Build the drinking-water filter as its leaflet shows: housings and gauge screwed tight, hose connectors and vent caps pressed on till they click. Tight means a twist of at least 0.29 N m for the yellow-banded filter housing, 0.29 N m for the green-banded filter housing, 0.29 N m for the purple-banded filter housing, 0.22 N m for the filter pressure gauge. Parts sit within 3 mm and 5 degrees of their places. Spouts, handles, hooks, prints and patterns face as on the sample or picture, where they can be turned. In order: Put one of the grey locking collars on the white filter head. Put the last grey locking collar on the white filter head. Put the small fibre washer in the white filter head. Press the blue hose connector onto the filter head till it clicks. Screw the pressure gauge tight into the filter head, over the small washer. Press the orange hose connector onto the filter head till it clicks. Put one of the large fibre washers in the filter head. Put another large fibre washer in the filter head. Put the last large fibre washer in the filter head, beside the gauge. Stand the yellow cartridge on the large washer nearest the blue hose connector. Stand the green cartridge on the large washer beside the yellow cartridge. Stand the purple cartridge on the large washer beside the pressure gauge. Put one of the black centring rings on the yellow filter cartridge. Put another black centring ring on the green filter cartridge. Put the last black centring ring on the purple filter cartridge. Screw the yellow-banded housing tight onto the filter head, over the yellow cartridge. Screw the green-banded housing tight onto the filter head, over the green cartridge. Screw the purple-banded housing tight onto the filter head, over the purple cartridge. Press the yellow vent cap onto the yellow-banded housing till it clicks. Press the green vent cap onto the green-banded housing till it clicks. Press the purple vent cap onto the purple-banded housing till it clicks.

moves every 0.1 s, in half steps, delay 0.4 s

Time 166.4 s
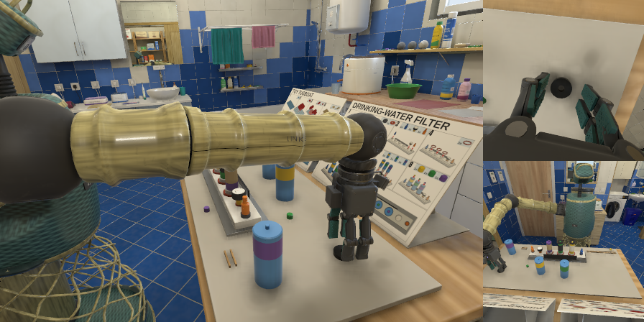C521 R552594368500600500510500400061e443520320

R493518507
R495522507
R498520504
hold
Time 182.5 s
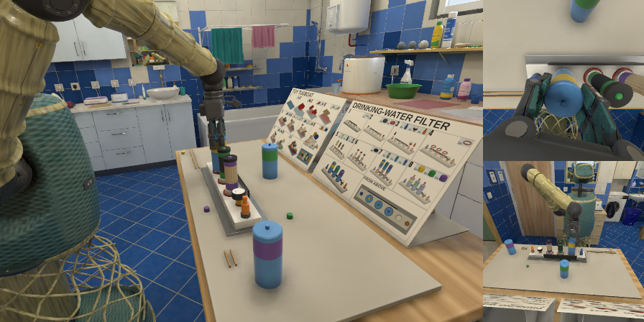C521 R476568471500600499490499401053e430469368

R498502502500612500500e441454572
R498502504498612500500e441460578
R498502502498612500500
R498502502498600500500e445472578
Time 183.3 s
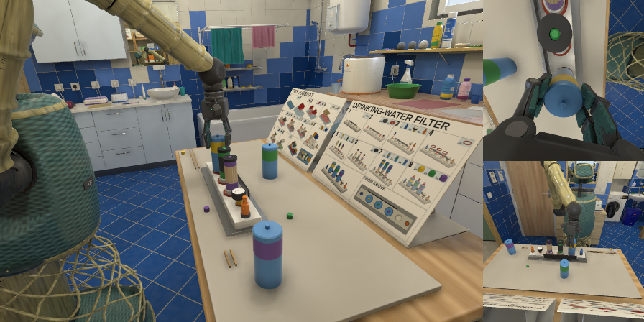C521 R476569471500600501402500521053e406449395

hold
R498500502500498500512
R498500502500494500500
R498500502500470500500e520508474
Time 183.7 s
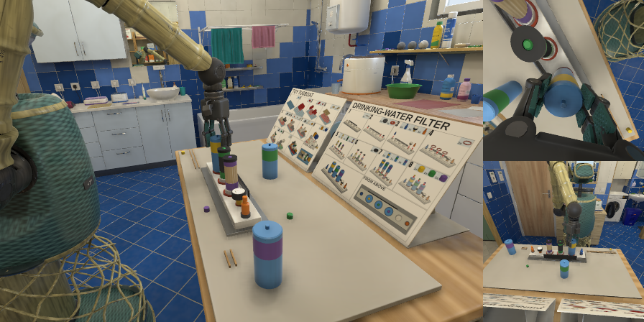C521 R476569471500600500414500551053e399446405

R500500500500444500500
R502502496500418500500e546520437
R500500498498402500500e557528426
R500500502500396500500
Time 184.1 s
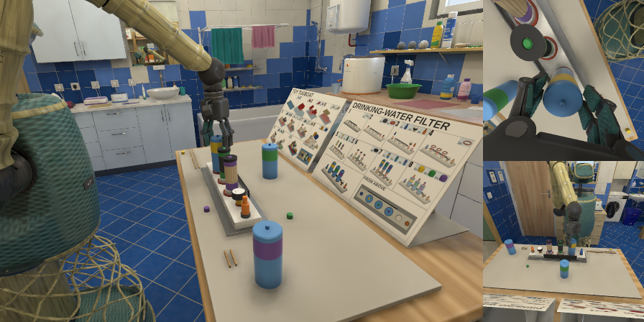C521 R476569472500600500412500548065e399446405

R502500500500396500500e557538430
R500500500500396500500e556544432
R500502500500396500500e556546436
R500502500500396500500e553548442
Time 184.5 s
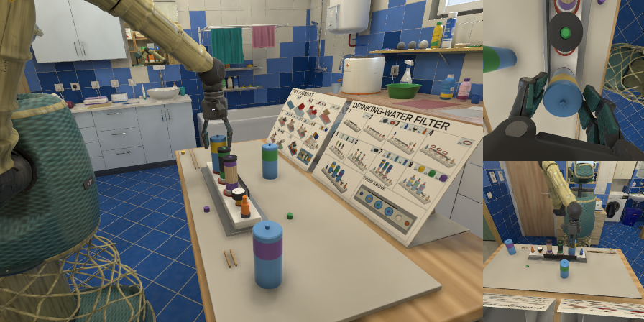C521 R476569471500600500401500486065e408450392

R500500500500396500500e551550447
R500500500500396500500e547552451
R500500500500396500500e546552455
R500502500500396500500e544554461
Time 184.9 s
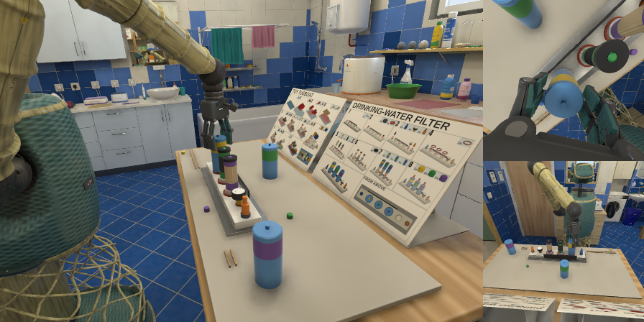C521 R476569471500600500440500420065e420459378

R500502502500396498500e541552466
R500502500500396498500
R498500500498394500500e537552472
R498500500498394500500
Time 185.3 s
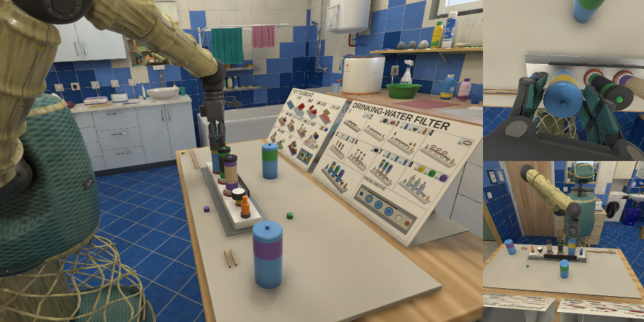C521 R476569471500600500514500401065e431470367

R500502500500398500500e532550479
R500500502500414500500
R500500500500434500500e519534488
R498500502500462500500
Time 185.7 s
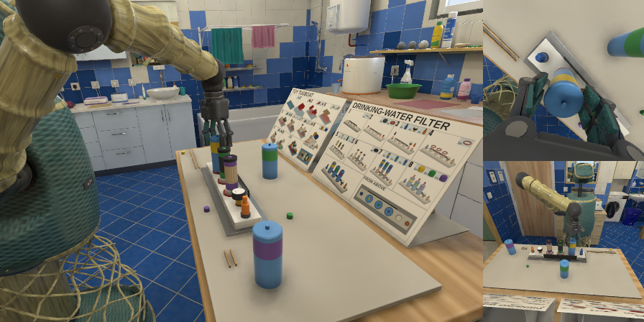C521 R476569471500600500580500440065e439481360

hold
hold
R500500500
R500500500500500500481
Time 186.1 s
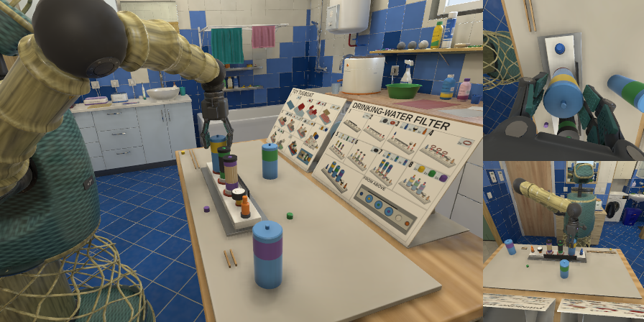C521 R476569471500600500600500494065e445490356

R500500500
R500500500500506500500
R500500500500528500500
R500500500500556500500e487476509
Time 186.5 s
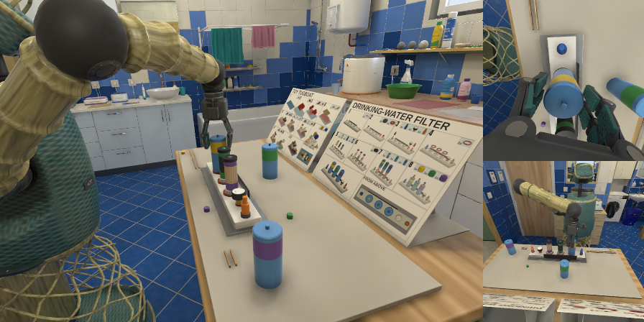C521 R476569471500600500600500496065e445491356

R500500502500582500492
R500500502500596500500e474456521
R500500502500602500500
R500500500500606502500e467450527
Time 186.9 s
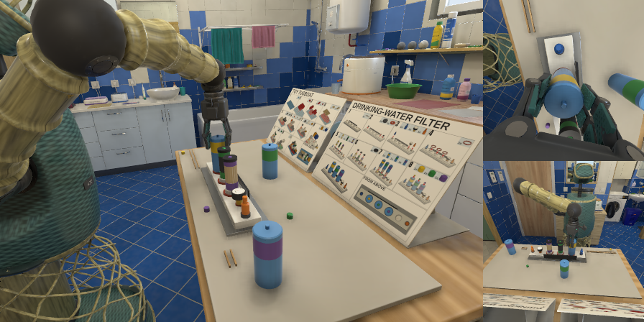C521 R476569471500600500598500482054e444489356

R500500500500606502500
R500500502500604502500e463450534
R500500502500606500500e461452536
R500500502500606500500
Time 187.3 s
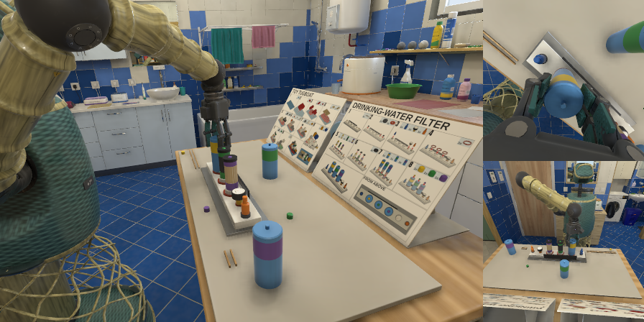C521 R476569471501600500562500422054e439480360

R500500502500604500500e452448547
R500500502500604500500e451450549
R500500502500606500500e449452555
R500500502500606500500
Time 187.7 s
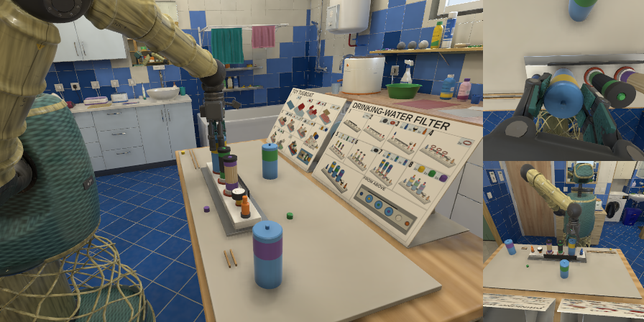C521 R476569471500600500488500401054e431469367

R500500502498604500500e444454566
R500500502498604500500e445460570
R498500502498606500500e443464574
R498498502498602500500
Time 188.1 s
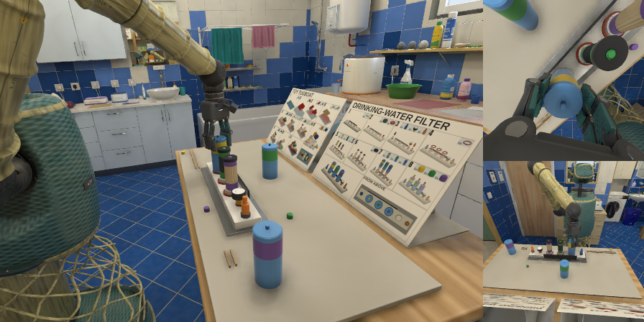C521 R476570471499600501421500439054e420459378

R498498502498586500500e453476569
R498498502498566500500
R498498502500536500500
R498498502500512500500
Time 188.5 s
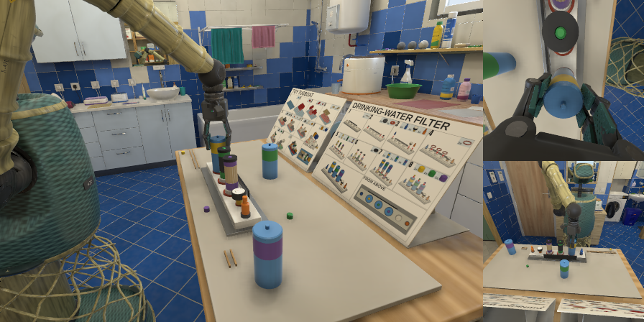C521 R476570471500600501401500513054e408450392

hold
hold
R498498502500498500511
R498498502500494500500
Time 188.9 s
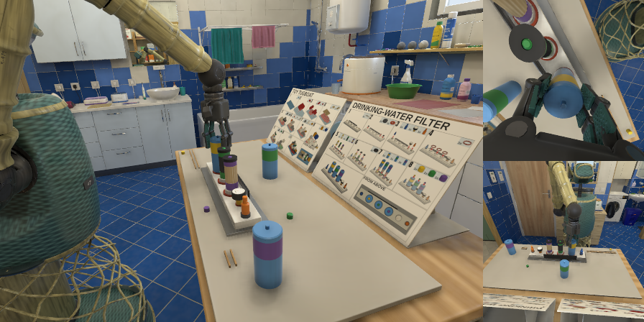C521 R476570471500600500414500551054e400446403

R500498500500468500500
R500500500498438500500e537516450
R500502498498410500500
R500502498500390500500e562534419
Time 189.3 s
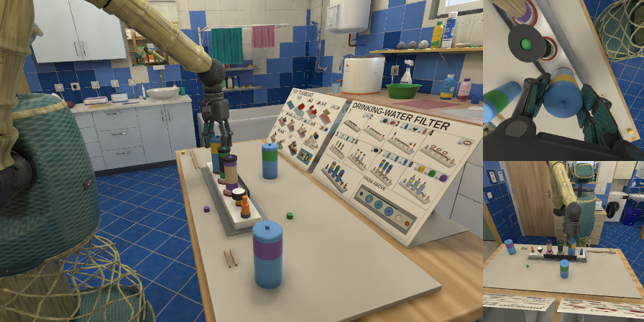C521 R476570471500600500414500551065e400446404

R500500500500384500500
R500500500500384500500e565548423
R500500500500384500500
R502502500500384500500e560556434
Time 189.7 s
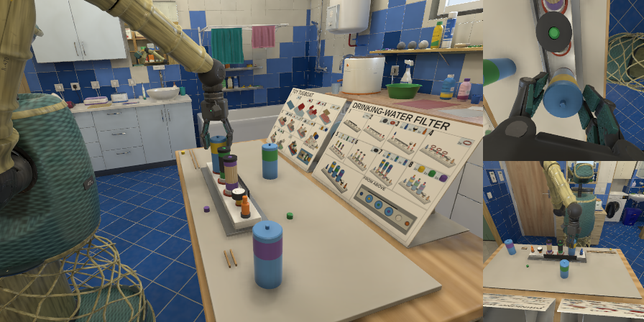C521 R476570471500600500400500501065e407449395

R500500500498384500500e560558440
R500502500498384500500
R500500502500384500500e550558453
R498500502500384500500
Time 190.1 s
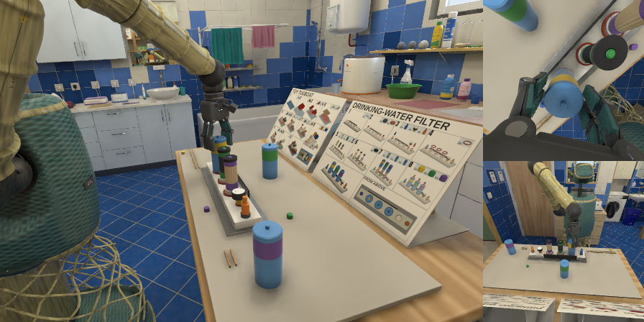C521 R476570471500600500435500424065e420458378

R500502500500386500500e544560461
R500502500500388500500
R500502500500388500500e539556472
R498500500498390500500e536554476
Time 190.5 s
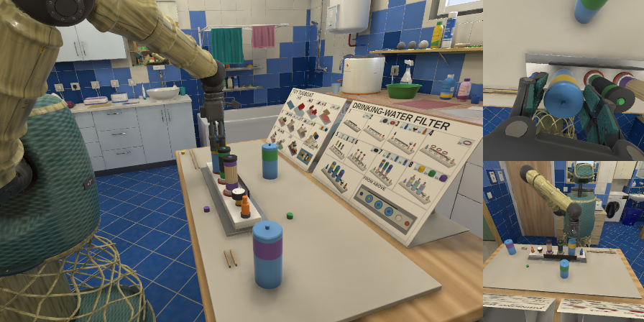C521 R476570472500600500517500402065e432471367

R498500500498404500500
R500500500500422500500e523538486
R500500502500452500500
R500502500500482500500
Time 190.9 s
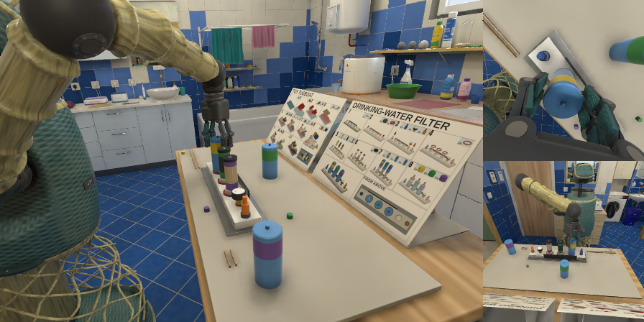C521 R476570471500600500585500448065e440483359

hold
hold
R500500500500502500481
R500500502500506500500
